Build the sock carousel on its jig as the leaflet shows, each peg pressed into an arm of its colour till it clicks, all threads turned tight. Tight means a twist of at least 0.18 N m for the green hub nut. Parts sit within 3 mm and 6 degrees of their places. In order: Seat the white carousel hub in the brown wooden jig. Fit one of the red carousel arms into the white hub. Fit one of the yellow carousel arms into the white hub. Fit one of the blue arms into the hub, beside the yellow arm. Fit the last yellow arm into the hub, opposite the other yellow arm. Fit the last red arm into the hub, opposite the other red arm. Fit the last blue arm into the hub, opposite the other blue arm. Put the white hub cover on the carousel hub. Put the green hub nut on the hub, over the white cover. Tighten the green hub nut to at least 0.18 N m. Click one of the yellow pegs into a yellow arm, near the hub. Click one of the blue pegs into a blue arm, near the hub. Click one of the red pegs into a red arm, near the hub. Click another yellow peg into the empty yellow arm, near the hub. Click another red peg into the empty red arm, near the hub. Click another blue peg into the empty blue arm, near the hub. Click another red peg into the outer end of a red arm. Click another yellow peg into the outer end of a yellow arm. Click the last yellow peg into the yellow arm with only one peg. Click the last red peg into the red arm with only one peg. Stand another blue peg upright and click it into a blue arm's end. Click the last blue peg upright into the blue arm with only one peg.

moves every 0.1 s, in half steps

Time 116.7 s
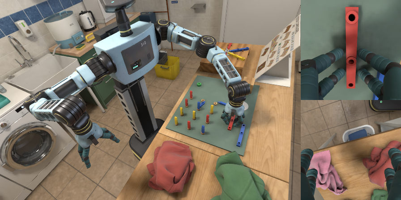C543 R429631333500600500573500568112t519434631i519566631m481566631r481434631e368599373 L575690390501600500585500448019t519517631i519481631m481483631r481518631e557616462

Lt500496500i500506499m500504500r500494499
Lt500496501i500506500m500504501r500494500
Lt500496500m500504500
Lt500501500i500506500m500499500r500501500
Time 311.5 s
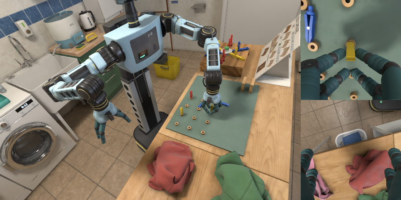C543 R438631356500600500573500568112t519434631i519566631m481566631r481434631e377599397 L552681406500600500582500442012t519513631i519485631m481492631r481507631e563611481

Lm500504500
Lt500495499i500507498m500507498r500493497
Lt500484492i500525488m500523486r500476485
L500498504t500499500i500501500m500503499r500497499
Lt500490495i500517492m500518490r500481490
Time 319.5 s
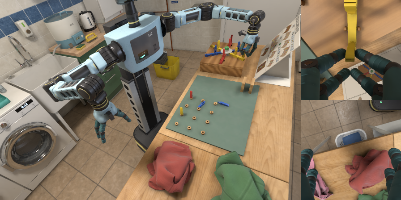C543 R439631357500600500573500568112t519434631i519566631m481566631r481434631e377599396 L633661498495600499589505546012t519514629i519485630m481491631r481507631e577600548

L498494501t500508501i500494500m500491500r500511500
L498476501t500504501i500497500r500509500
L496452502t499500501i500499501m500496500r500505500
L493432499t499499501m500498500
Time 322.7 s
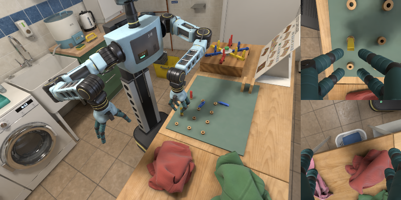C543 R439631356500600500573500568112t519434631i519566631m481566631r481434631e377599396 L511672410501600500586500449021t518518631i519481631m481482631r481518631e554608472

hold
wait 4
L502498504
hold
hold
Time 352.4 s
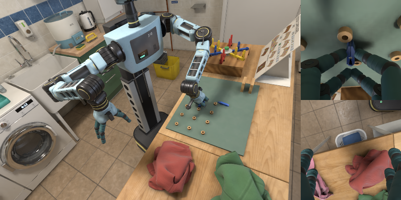C543 R438631356500600500573500568112t519434631i519566631m481566631r481434631e377599396 L545684428537587534433500574008t519512630i519488630m481495631r481506631e556607473

L495418494492500506500
L488434479478498519500
L482460464465496529500
L478484451454494539500
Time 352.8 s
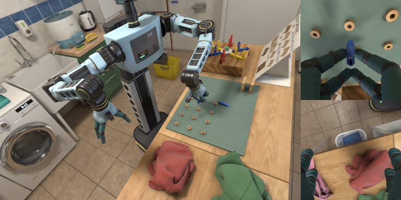C543 R438631356500600500573500568112t519434631i519566631m481566631r481434631e377599396 L544674425531591527432502574008t519512630i519488630m481495631r481506631e561601477

L475496445449494543500
L473502442447494547500
L472504443447494548500
L473504442447494548500
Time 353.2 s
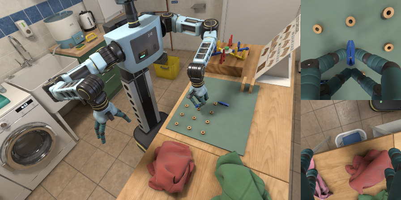C543 R438631356500600500573500568112t519434631i519566631m481566631r481434631e377599396 L539673415507600500429505570008t519512630i519488630m481495631r481506631e567604485

L472504443446494549500
L472506443446494549500
L472506443446494551500
L472508443448494550500
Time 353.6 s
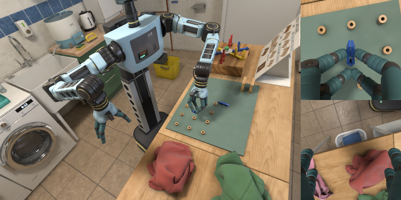C543 R438631356500600500573500568112t519434631i519566631m481566631r481434631e377599397 L532674403476591466425504566008t519512630i519488630m481495631r481506631e571613493

L473508442448496550500
L474512444448496550500
L476518447452496548500
L483532459462494537500
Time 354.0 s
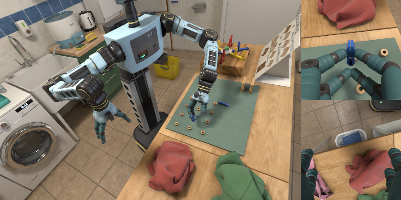C543 R438631356500600500573500568112t519434631i519566631m481566631r481434631e377599397 L527675392453567443423500564008t519512630i519488630m481495631r481506631e568625498

L489540476476496524500
L495534489485496511500
L497520499494498505500
hold
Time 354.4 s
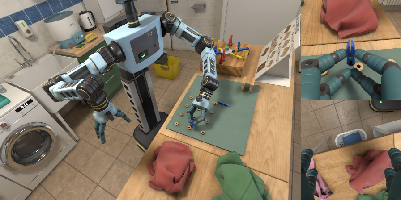C543 R438631356500600500573500568112t519434631i519566631m481566631r481434631e377599397 L525680388448556435422499562008t519512630i519488630m481495631r481506631e564634498

hold
hold
L495502504497498499500
L491504509
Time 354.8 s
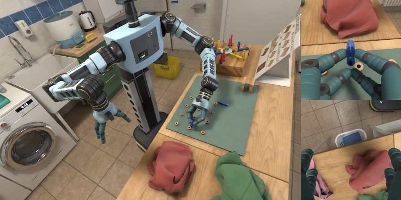C543 R438631356500600500573500568112t519434631i519566631m481566631r481434631e377599396 L525681388448555435421499562008t519512630i519488630m481495631r481506631e564634499

L486506513496496500500i501516493
L484508514i501516493
L482508515496496500500i501516493
L485506511i501516493
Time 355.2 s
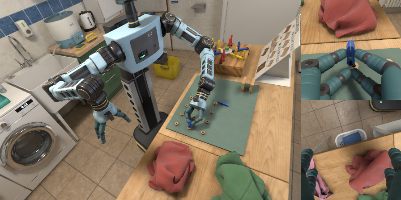C543 R438631356500600500573500568112t519434631i519566631m481566631r481434631e377599396 L522682390450554432420501560008t519512630i519488630m481495631r481506631e564635501

L489506509i501516493
L494508507i501516493
L498512505i502516493
L499516503i502516493
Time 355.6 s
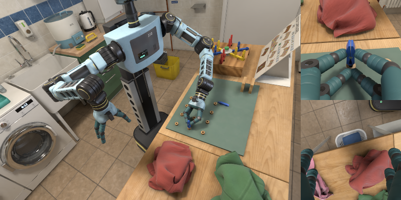C543 R438631357500600500573500568112t519434631i519566631m481566631r481434631e377599396 L522683391450553432420501560008t519511630i519488630m481495631r481506631e564635502

L499518503i502516493
L499522503i502516493
L500514500i502516493
L499510503i502516493
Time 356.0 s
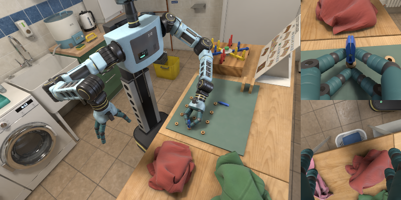C543 R438631356500600500573500568112t519434631i519566631m481566631r481434631e377599396 L521686391450553432420501560008t519511630i519487630m481495631r481506631e563637501

L499504503i502516493
Li502516493
Li502516493
Li502516493
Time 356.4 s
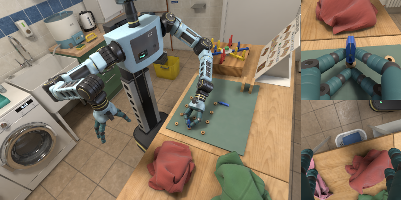C543 R438631356500600500573500568112t519434631i519566631m481566631r481434631e377599396 L521686391450553432420501560008t519511630i519487630m481495631r481506631e563637501

Li502516493
Li502516493
L499498503i502516493
L501484502i502516493
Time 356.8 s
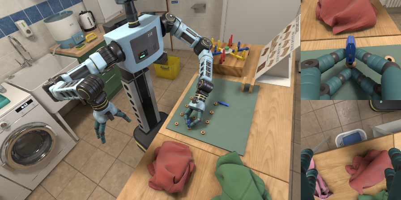C543 R438631356500600500573500568112t519434631i519566631m481566631r481434631e377599396 L521686391450553432420501560008t519511630i519487630m481495631r481506631e563637501

L504476509501500502500i502516493
L512470521501500502500i502516493
L523478540i503516493
L533488558503500501500i503516493
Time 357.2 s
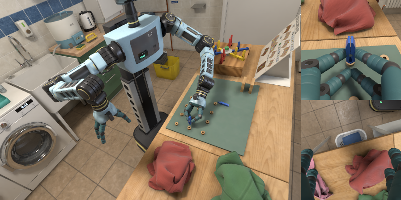C543 R438631356500600500573500568112t519434631i519566631m481566631r481434631e377599396 L524682395450553432420500559008t519511630i519487630m481495631r481506631e566635504

L541496569503500503500i503517493
L541500571t499491497i503517493
L535506561i503517492
L522518543i503516492
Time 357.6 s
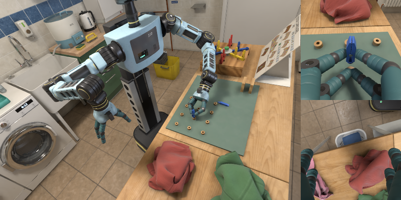C543 R438631356500600500573500568112t519434631i519566631m481566631r481434631e377599396 L530682406449554433419498559008t518512630i519488630m481495631r481506631e570634515

L511520524i503516492
Lt500490496i503516493
Li503515493
Li503515493
Li503515493
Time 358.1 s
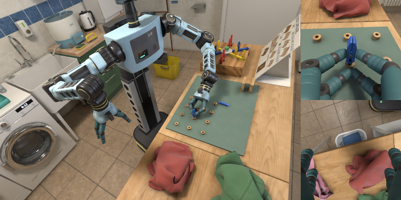C543 R438631356500600500573500568112t519434631i519566631m481566631r481434631e377599396 L531684407449554433420498559008t518512630i519488630m481495631r481506631e569635518

Li503515493
L501500502501500502500i503515493
L501500502502500505500i503515493
L500502500504500509500i502515493
L500502500i502515493
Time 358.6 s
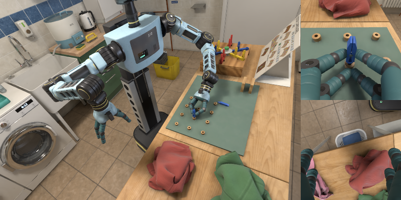C543 R438631356500600500573500568112t519434631i519566631m481566631r481434631e377599396 L531685407447553434420495559008t518512630i519488630m481495631r481506631e569635517

L501504502i502515493
L501506502i502515493
L501508502i502515493
L501506502i502515493
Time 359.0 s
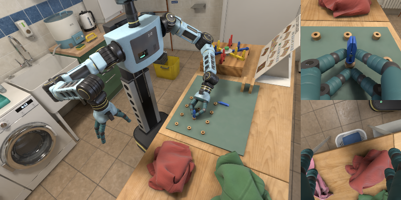C543 R438631356500600500573500568112t519434631i519566631m481566631r481434631e377599396 L531686407447553434420494559008t518512630i519488630m481495631r481506631e568636517

L499506503i502515493
Li502515493
Li502515493
Li502515493
Li502515493
Li502515493
Li502515493
Lt500495498i501508497m500509496r500491496
Lt500501500i500501500m500499500r500499500
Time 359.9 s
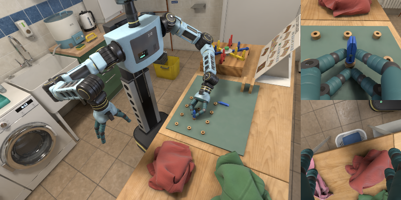C543 R438631356500600500573500568112t519434631i519566631m481566631r481434631e377599396 L531686407447553434420494559009t518512631i519487630m481495631r481507631e568636517

Lt500502500i500498500m500498500r500502500
Lt500504500i500496500m500496500r500504500
Lt500509500i500490500m500484500r500513499
Lm500481500
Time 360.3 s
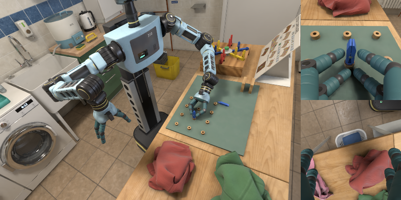C543 R438631356500600500573500568112t519434631i519566631m481566631r481434631e377599396 L531687407447553434420494559022t518519631i519481631m481490630r481515631e568636517

Lt501504500i500496500m500479500
Lm500482500r500504500
Lm500486501
Lm500489501
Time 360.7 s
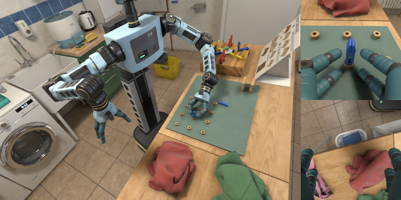C543 R438631356500600500573500568112t519434631i519566631m481566631r481434631e377599396 L531686407447553434420494559027t519522631i519479631m481476629r481521631e568636517

Lm500491502
hold
Lm500493503
Lm500494503
L507496506m500495503
L514490516m500495503
L521482526m500496502
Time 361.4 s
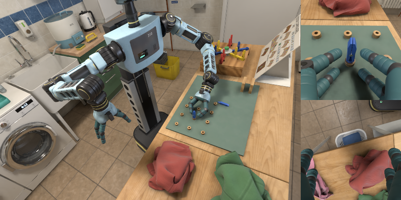C543 R438631356500600500573500568112t519434631i519566631m481566631r481434631e377599396 L533686408447553434420494559027t519522631i519479631m481472632r481521631e568636518

L525474535m500502500
L522462534t500497500i500503500m500507499r500498500
L514448522501498502500m500508498
L502442508515492504500t500499500r500497499
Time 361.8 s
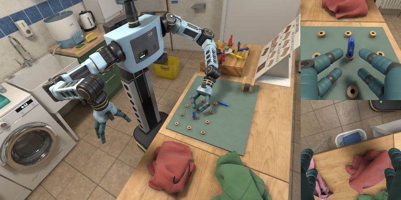C543 R438631357500600500573500568112t519434631i519566631m481566631r481434631e377599396 L536679413447553434419493558022t519519631i519481631m481478631r481519631e571633524

L489446496540478510500t500495499i500508498m500510497r500491498
L482456490561462514500t500499500i500502500m500503500r500497500e530428446
L482466489572450513500t500495499i500508498m500508498r500492498
L480474489575444510500t500502501i500497501m500498501r500504501
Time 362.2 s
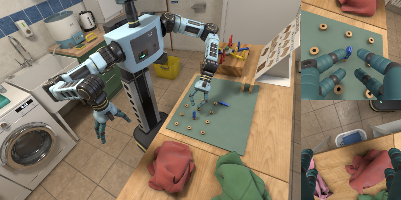C543 R438631356500600500573500568112t519434631i519566631m481566631r481434631e377599396 L533672411456571445411471534013t519516630i519487630m481485630r481513630e576622517

L482478489573440506500i500496501
L480480489570434503500
L479482488566430500500
L479484488564428495500
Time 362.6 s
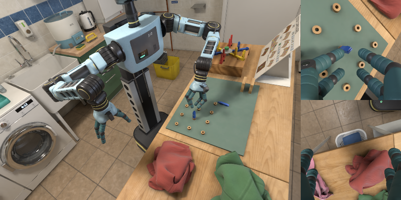C543 R438631356500600500573500568112t519434631i519566631m481566631r481434631e377599396 L530670409472589464408464484020t519519631i519482631m481482631r481518631e575614502

L477488488559426490500
L477492488557424485500
L477496488553422482500
L478504490544428480500
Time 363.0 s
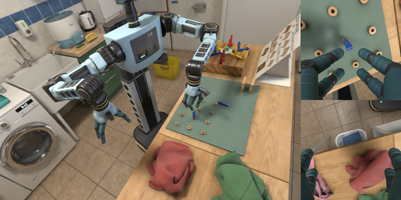C543 R438631356500600500573500568112t519434631i519566631m481566631r481434631e377599396 L527669407490599488424485437021t519519631i519482631m481482631r481518631e567609485

L481516493533442481500
L488518497521460484500
L494514501
hold
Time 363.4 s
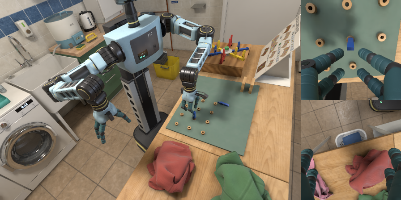C543 R438631356500600500573500568112t519434631i519566631m481566631r481434631e377599396 L525672407500600500440500420021t519519631i519482631m481482631r481518631e559608476

L502502504500498500500
hold
hold
L499516503500500500500
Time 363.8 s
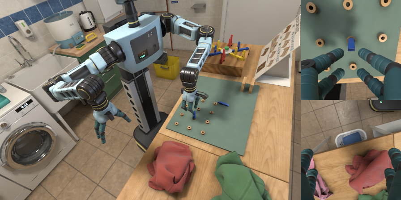C543 R438631356500600500573500568112t519434631i519566631m481566631r481434631e377599396 L525672407500600500440500420021t519519631i519482631m481482631r481518631e559608476

L499532503t500495500i500504500m500504500r500496500
L499546503
L499544503t500494500i500504500m500504500r500496500
L500530504t500494500i500504500m500504500r500496500
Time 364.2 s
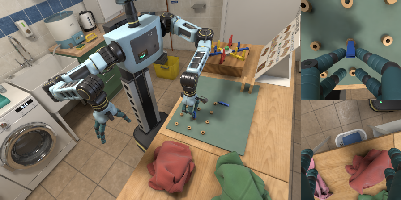C543 R438631356500600500573500568112t519434631i519566631m481566631r481434631e377599396 L525679407500600500440500420011t519513631i519485631m481485631r481514631e557611475

L500514504t500494500i500504500m500504500r500496500
Lt500499499i500499500m500504500r500496500
Lt500501499m500504500r500496500
Lm500504500r500496500
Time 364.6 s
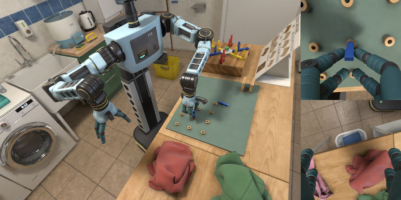C543 R438631356500600500573500568112t519434631i519566631m481566631r481434631e377599396 L525680407500600500440500420011t519512631i519485631m481490631r481510631e557612475

Lm500504500r500496500
Lm500504500r500496500
Li500501500m500501500r500499500
L499488503t500487494i500520491m500518490r500482490
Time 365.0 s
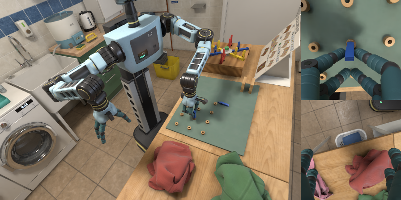C543 R438631356500600500573500568112t519434631i519566631m481566631r481434631e377599396 L525680407500600500440500420010t519512631i519485631m481493631r481507631e557612476

L501468502t500477487i500535479m500532477r500468477
L507452510500498500500t500472482i500540470m500538467r500462467
L519446522500496500500t500474483m500537468r500463468
L541452545500492500500t500474484m500537469
